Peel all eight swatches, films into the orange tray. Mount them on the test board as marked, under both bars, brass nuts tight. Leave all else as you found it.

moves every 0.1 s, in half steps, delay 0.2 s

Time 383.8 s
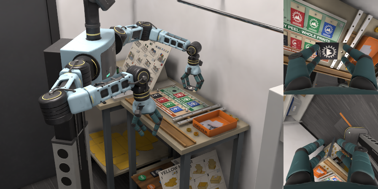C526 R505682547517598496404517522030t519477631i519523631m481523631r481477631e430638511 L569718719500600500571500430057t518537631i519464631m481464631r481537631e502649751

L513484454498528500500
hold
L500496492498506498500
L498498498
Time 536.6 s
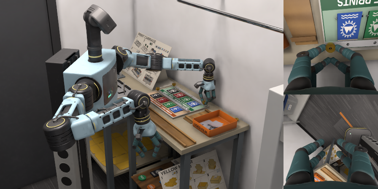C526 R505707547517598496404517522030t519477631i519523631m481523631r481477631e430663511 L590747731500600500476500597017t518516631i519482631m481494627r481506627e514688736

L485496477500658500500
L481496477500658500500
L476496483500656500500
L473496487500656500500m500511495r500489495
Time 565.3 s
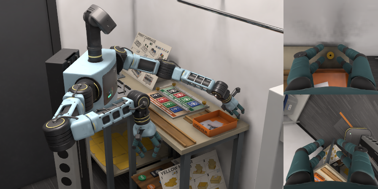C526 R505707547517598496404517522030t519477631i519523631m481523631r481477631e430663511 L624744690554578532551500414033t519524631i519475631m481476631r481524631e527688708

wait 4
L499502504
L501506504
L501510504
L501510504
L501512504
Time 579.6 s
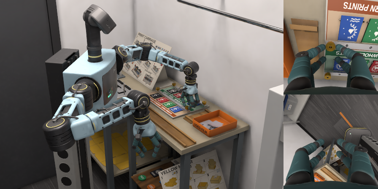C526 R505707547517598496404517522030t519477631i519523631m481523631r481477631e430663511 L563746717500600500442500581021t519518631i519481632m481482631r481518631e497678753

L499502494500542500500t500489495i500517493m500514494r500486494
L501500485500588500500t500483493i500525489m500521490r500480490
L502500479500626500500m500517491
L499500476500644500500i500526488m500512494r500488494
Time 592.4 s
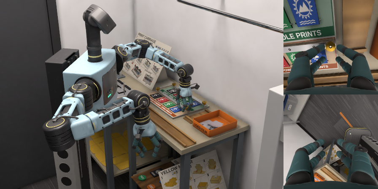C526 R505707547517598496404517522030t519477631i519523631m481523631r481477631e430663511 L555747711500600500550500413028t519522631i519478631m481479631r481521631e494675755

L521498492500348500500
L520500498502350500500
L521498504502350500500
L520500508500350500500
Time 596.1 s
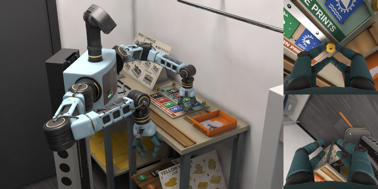C526 R505707547517598496404517522030t519477631i519523631m481523631r481477631e430663511 L558747710500600500594500466017t519517630i519483631m481493627r481504627e496677753

L484496522500656500500
L490496522500656500500
L497496523500658502500
L501498522500658502500
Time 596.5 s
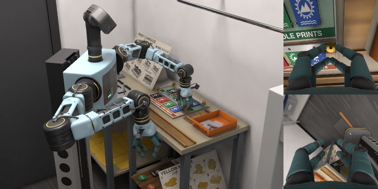C526 R505707547517598496404517522030t519477631i519523631m481523631r481477631e430663511 L555747713500600500522500403017t519517630i519483631m481493627r481504627e493674756

L506498521500658500500
L510498520500656500500e504494499
L515496515500656500500
L519496510500656500500
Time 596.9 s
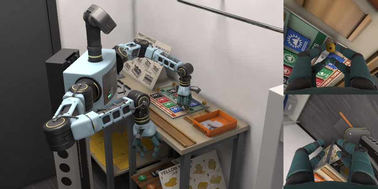C526 R505707547517598496404517522030t519477631i519523631m481523631r481477631e430663511 L556747717500600500438500422017t519516630i519483631m481493627r481504627e493673756

L520498506500656500500t499485494i501525488
L521496502500648500500
L514496499500608500500
L506496499500560500500
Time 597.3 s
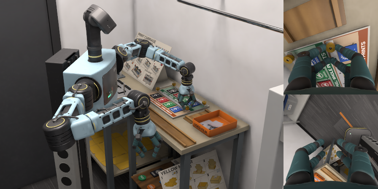C526 R505707547517598496404517522030t519477631i519523631m481523631r481477631e430663511 L559747718500600500400500499017t519516630i519483631m481493627r481504627e495674755

hold
Lt500487495i501522490m500509496r500491495
Lt500492498i501515494m500502499r500498499
Lt500493498i501514495m500501500r500499500
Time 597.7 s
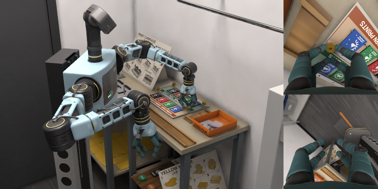C526 R505707547517598496404517522030t519477631i519523631m481523631r481477631e430663511 L561747718500600500406500535017t518516630i519483631m481493627r481504627e495675754

L498498500t500496499i501507498r500499500
Lt500499500i500501500m500501500r500499500
L496498501500486500500t500502500i500498500m500499500r500501500
L492498502500466500500t500504500i500496500m500497500r500503500
L488498502500432500500t500503499
L482498502500398500500
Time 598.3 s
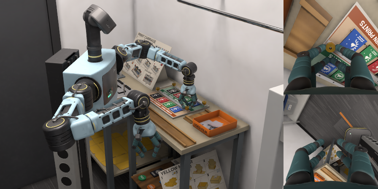C526 R505707547517598496404517522030t519477631i519523631m481523631r481477631e430663511 L561747718500600500405500531022t519519631i519480632m481491628r481506628e495675755

L477500499500372500500i500500499m500494501r500509501
L474498495500358500500m500492502r500511502
L476498491500354500500t500500501m500492503r500510503
L479498486500352500500m500494502r500507502
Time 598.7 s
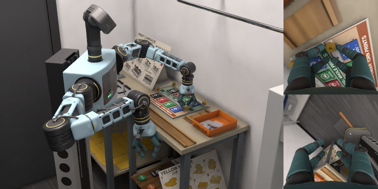C526 R505707547517598496404517522030t519477631i519523631m481523631r481477631e430663511 L558747718500600500403500475027t519521630i519478631m481487628r481512628e493673756

L484500483500352500500
L487500478500350500500
L491500477500350500500
L497498476500352500500m500499500
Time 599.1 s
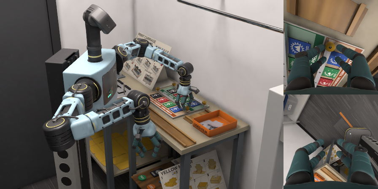C526 R505707547517598496404517522030t519477631i519523631m481523631r481477631e430663511 L555747716500600500454500411026t519521631i519478631m481480631r481520630e493673756

L501498477500352500500t500501500r500501501
L508498478500352500500e516508490
L510500481502352500500
L515498483502352500500
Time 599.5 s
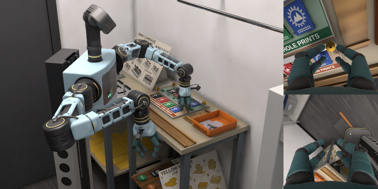C526 R505707547517598496404517522030t519477631i519523631m481523631r481477631e430663511 L555747712500600500537500407027t519521631i519479631m481479631r481521631e494675755

L518498486500352500500
L521498492500350498500
L517500494500376498500
L510500498500422500500
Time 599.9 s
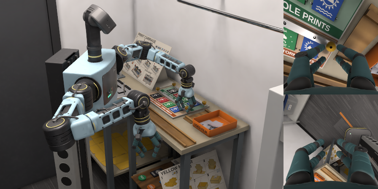C526 R505707547517598496404517522030t519477631i519523631m481523631r481477631e430663511 L557747710500600500590501456027t519522631i519479631m481479631r481521631e497676753

L502500500500464500500
hold
L498498500
hold
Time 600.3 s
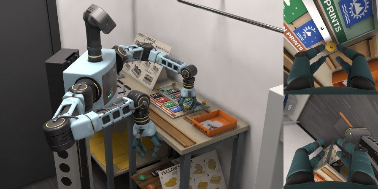C526 R505707547517598496404517522030t519477631i519523631m481523631r481477631e430663511 L560747709500600500600500509027t519522631i519479631m481479631r481521631e498678752

Lt500495500i500504501m500504501r500494500
hold
L498498502500502500500t500497500i500504500m500505500r500494500
Li500501499m500502499r500498499
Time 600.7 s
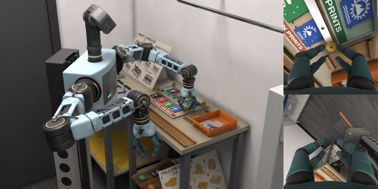C526 R505707547517598496404517522030t519477631i519523631m481523631r481477631e430663511 L560747709500600500599500511023t519520632i519481631m481481631r481518632e498678752

L496498501500510500500t500493497i500510496m500509496r500491496
L490500502500548500500t500487495i500519493m500517493r500483492
L482500502500592500500t500483493i500524489m500522490r500478489
L477498507500626500500m500516492r500484492
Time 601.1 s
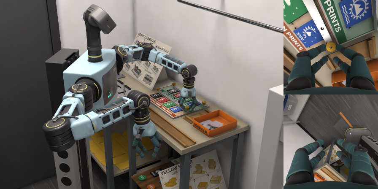C526 R505707547517598496404517522030t519477631i519523631m481523631r481477631e430663511 L560747709500600500600500507020t519519631i519483631m481487629r481512629e498678752

L477498509500640500500t500484494i500524490
L479498515500646500500
L481498518500646500500
L486498521500646500500
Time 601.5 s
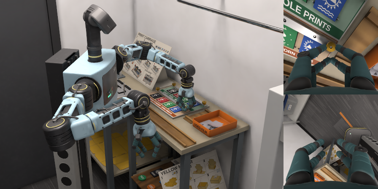C526 R505707547517598496404517522030t519477631i519523631m481523631r481477631e430663511 L557747710500600500582500442018t519517631i519483631m481494627r481505627e496676754

L490498520500638500500
L495498515500600500500
L498498509500556500500
L498498502
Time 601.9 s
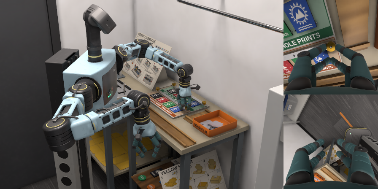C526 R505707547517598496404517522030t519477631i519523631m481523631r481477631e430663511 L555747713500600500508500400018t519517631i519483631m481494627r481505627e493674756

hold
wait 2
Lt500477489i500535479m500522486r500478486
L500498500498502498500t500472485i500541472m500528479r500472479
L500498500498504498500t500471484i500542471m500529478r500471478
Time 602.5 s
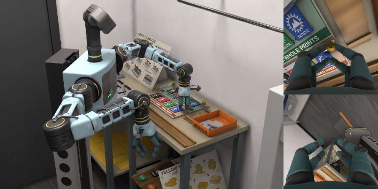C526 R505707547517598496404517522030t519477631i519523631m481523631r481477631e430663511 L554747714500600501499501400018t519517631i519483631m481494627r481505627e493674756

L502498500500506498500r500472479
L502498500500512500500
L502498502500518500500
L503498504500524500500
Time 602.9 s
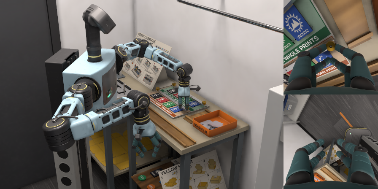C526 R505707547517598496404517522030t519477631i519523631m481523631r481477631e431663511 L554747714500600500497500400017t519516630i519484631m481494627r481504626e493673756

L505498503500528498500
L505498503500528498500t500473486i500542470
L507498503500528498500
L507498503498528500500
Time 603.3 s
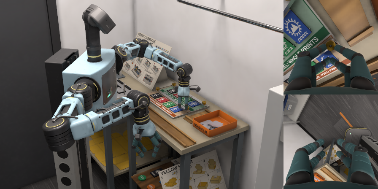C526 R505706547517598496404518522030t519477631i519523631m481523631r481477631e431663511 L554747715500600500482500402015t519515629i519484631m481494627r481504626e493673756

L507498503498530500500
L507498503500530500500
L508498500500530498500
L508498500500528498500
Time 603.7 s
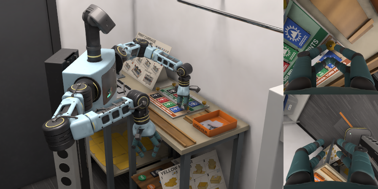C526 R505706547517598496404518522030t519477631i519523631m481523631r481477631e431663511 L554747716499600500467500406015t519515629i519484631m481494627r481504626e493673756

L508498500500528498500
L508498500500528498500
L508498500500530498500
L508498498498530500500
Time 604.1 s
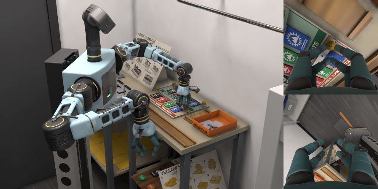C526 R505706547517598496404518522030t519477631i519523631m481523631r481477631e431663511 L554747716500600501455500411015t519515629i519484631m481494627r481504626e493673756

L510498498498530500500
L510498498498530500500
L509498496500528498500
L509498496500524498500
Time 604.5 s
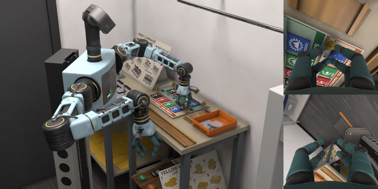C526 R505706547517598496404518522030t519477631i519523631m481523631r481477631e431663511 L555747717499600500441500419015t519515629i519484631m481494627r481504626e493673756

L507498494500518498500t499474487i501541470
L507498494498514498500
L507498492498512498500
L507498492500512500500
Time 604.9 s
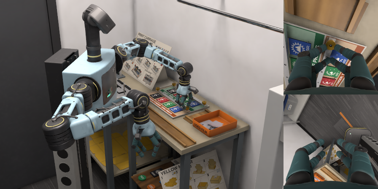C526 R505706548517598496404518522030t519477631i519523631m481523631r481477631e431663511 L555747718500600500431500427015t519515630i519484631m481494627r481504626e492673756

L507498492500512500500
L499498496500498500500
hold
hold
